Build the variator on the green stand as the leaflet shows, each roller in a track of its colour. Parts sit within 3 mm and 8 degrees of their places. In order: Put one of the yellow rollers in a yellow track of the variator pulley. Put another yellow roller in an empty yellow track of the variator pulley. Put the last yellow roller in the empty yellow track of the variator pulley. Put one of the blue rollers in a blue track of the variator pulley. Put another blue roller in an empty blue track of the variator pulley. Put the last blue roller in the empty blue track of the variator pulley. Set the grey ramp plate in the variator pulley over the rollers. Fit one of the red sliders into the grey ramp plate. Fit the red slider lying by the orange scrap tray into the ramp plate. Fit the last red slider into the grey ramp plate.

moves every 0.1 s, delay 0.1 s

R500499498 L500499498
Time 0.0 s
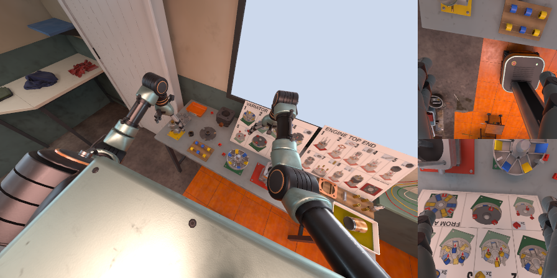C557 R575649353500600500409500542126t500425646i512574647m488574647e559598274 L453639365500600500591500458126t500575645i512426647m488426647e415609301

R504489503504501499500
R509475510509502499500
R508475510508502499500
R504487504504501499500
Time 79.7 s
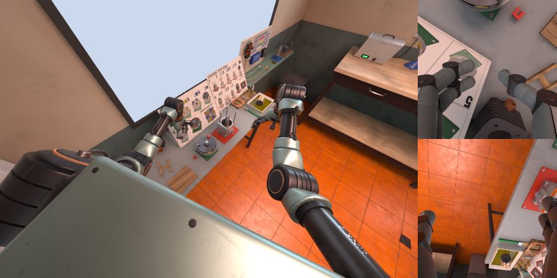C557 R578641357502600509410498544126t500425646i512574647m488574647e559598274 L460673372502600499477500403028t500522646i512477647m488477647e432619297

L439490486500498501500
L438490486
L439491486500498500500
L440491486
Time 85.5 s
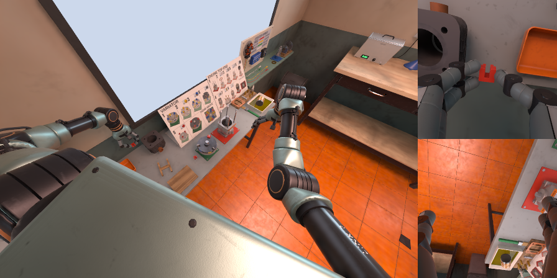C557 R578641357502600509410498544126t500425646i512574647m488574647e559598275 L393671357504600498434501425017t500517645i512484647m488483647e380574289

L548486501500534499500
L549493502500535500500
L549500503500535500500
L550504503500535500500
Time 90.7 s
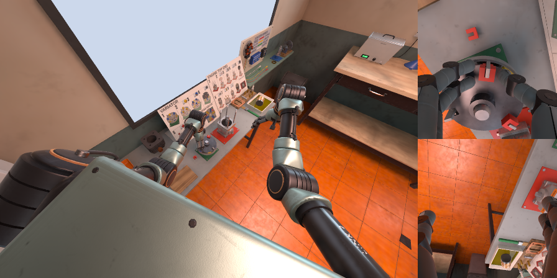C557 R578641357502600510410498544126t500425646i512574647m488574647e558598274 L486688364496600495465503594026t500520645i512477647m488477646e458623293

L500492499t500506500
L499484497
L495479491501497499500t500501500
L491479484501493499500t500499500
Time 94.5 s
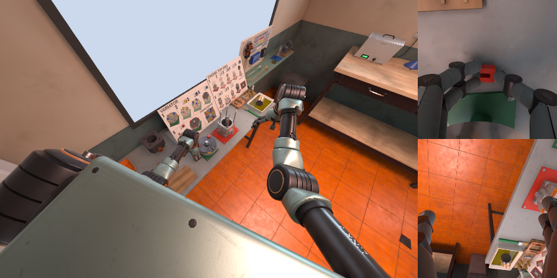C557 R578641357502600510410498544126t500425646i512574647m488574647e559598274 L479708353500600500437500577015t500517645i512484646m488485646e450628281

L502464499500498500500
L503456500500498501500
L507451500499497501500
L512450501499496500500
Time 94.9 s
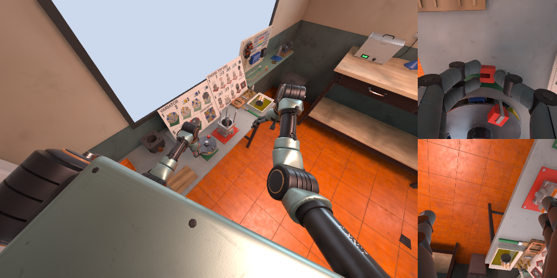C557 R578641357502600510410498544126t500425646i512574647m488574647e559598275 L480691353499600501435499576015t500516644i512484646m488485645e449628279

L519456503500497500500
L526465504500497500500
L535481505500497500500
L541496507500497500500
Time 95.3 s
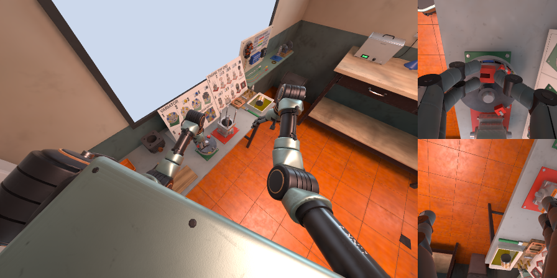C557 R578641357502600510410498544126t500425646i512574647m488574647e559598275 L489675355500600500431499572015t500516644i512484646m488485645e455627282

L542507507499497500500
L539513507500497500500
L528516504
L516515502
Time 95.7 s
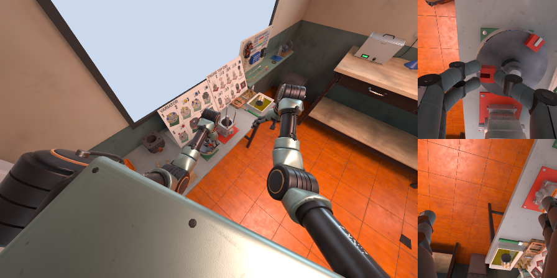C557 R578641357502600510410498544126t500425646i512574647m488574647e558598274 L506679358499600500428500569015t500516644i512484646m488485645e470623286

L506508500
hold
hold
hold
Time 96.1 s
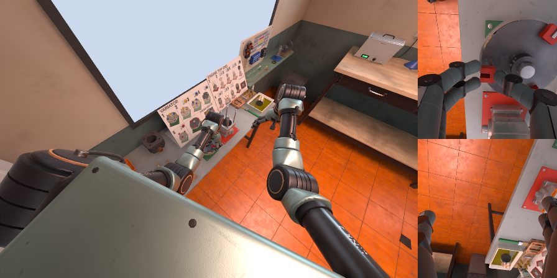C557 R578641357502600510410498544126t500425646i512574647m488574647e558598274 L509682359499600500428500569015t500516644i512484646m488485645e473622287

L499499499498499501500
L499500498496499502500
L499500499497499501500
L500501499
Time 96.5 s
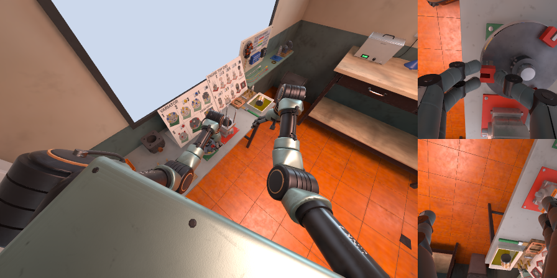C557 R578641357502600510410498544126t500425646i512574647m488574647e558598274 L509682358498600497427501569015t500516644i512484646m488485645e473621289

L500505498
L500509498
L499510498
L499509499
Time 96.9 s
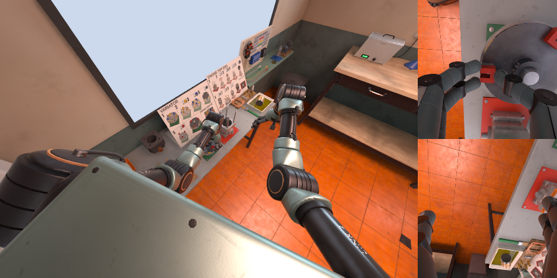C557 R578641357502600510410498544126t500425646i512574647m488574647e558598274 L509685358498600496427501568015t500516644i512484646m488485645e473621290

L500505499
hold
hold
hold
Lt500506500i500489500m500487499
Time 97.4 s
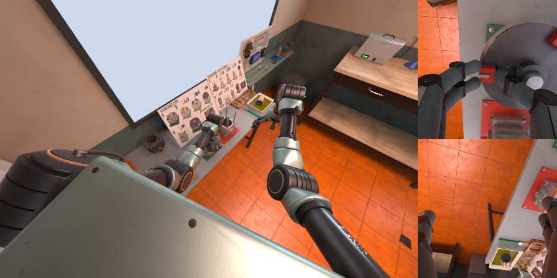C557 R578641357502600510410498544126t500425646i512574647m488574647e558598274 L509688358498600496427501568015t500516644i512484646m488485645e473621290

Lt500509500i500487499m500488498
Lt500511500i500486499m500488498
Lt500503500i500496500m500496501
Lt500498501i500503501m500501502
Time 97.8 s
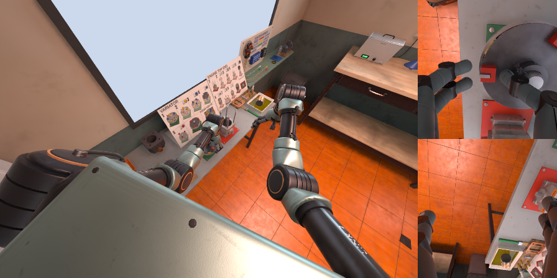C557 R578641357502600510410498544126t500425646i512574647m488574647e558598274 L509688358498600496427501568035t500525644i512472645m488473643e473621290

Lt500494502m500504503
Lt500496501
Lt500499500i500502500m500503501
Lt500501500
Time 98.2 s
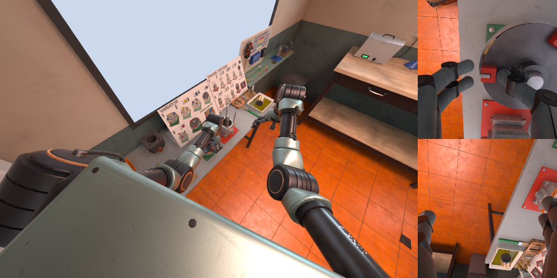C557 R578641357502600510410498544126t500425646i512574647m488574647e558598274 L509688358498600496427501568027t500520646i512476646m488476646e473621290

Lt500502500i500501500
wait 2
L499492499t500510500i500493500m500493500
L499485499i500492500m500492500
L497477496
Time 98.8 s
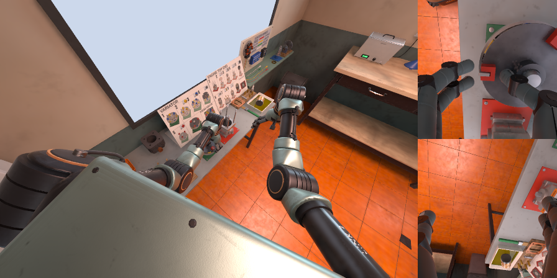C557 R578641357502600510410498544126t500425646i512574647m488574647e558598274 L509685358498600496427501568035t500527646i512474647m488474646e473621289

L493473492
L484475485
L474480478501500500500
L468486472501500499500
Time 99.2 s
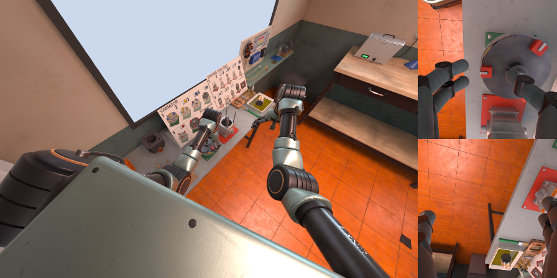C557 R577641357502600510410498544126t500425646i512574647m488574647e558598274 L504675354498600497427501568045t500532646i512469646m488469646e471623285

L466490471501500499500
L466493471501500500500
L466494471501500500500
L467494471
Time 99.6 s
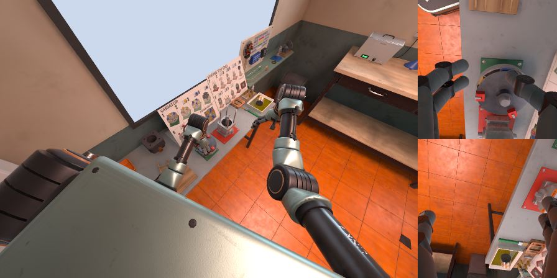C557 R578641357502600510410498544126t500425646i512574647m488574647e559598275 L489671342500600499427500568046t500532646i512469646m488469646e459629273

L469494473500500500500
L475495478
L482496484500500500500
L491498491
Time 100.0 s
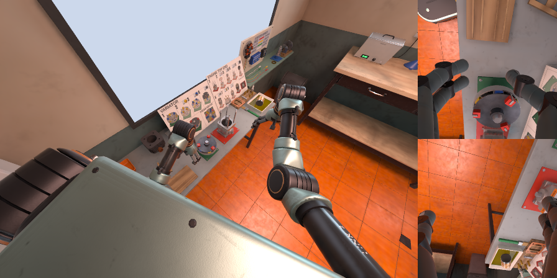C557 R578641357502600510410498544126t500425646i512574647m488574647e559598275 L477669332500600500427500568046t500532646i512469646m488469646e444630264

hold
L501499499500500500500
hold
hold
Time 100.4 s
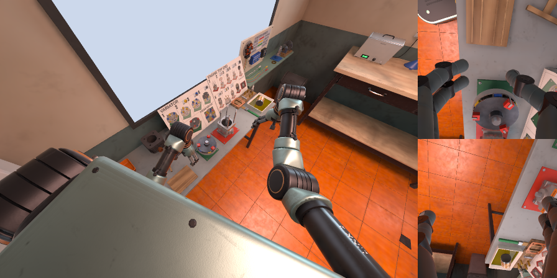C557 R578641357502600510410498544126t500425646i512574647m488574647e559598275 L476669331500600500427500568046t500532646i512469646m488469646e440630262

hold
hold
hold
hold
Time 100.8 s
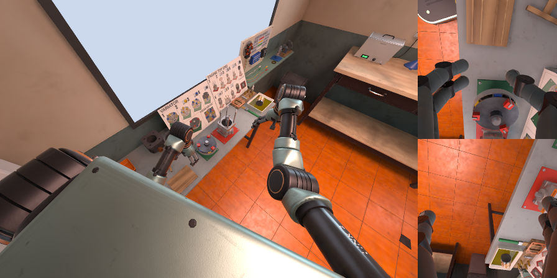C557 R578641357502600510410498544126t500425646i512574647m488574647e559598275 L476669331500600500427500568046t500532646i512469646m488469646e440630262

hold
hold
hold
hold
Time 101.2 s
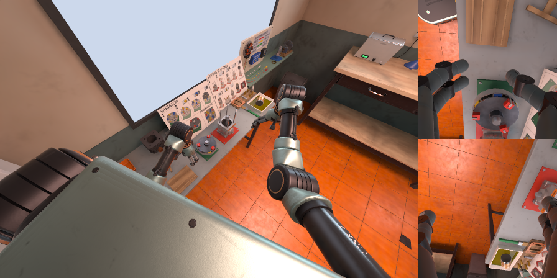C557 R578641357502600510410498544126t500425646i512574647m488574647e559598275 L476669331500600500427500568046t500532646i512469646m488469646e440630262

hold
hold
hold
hold
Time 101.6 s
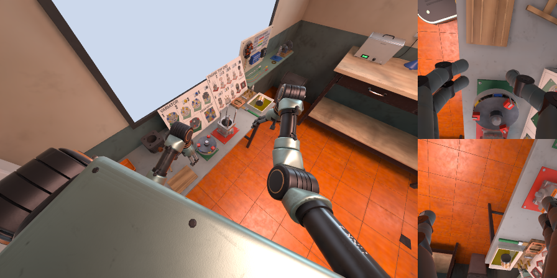C557 R578641357502600510410498544126t500425646i512574647m488574647e559598275 L476669331500600500427500568046t500532646i512469646m488469646e440630262

done
